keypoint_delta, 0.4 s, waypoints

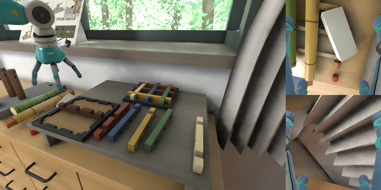R 344 136 199, 5 59 80, 99 4 -9, 126, tips 0 -73 123, 72 0 123, 0 72 123, -72 0 123. L -315 168 485, -11 97 20, 86 -1 51, 126, tips 0 73 123, 73 0 123, 0 -73 123, -73 0 123. Base. Camera 316, 0 44 90, 100 0 0

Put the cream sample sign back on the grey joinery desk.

Rt500500500i500500500m500500500r500500500 L501549550507528390474480487t500499500i500500500m500500500r500500500 B500500500
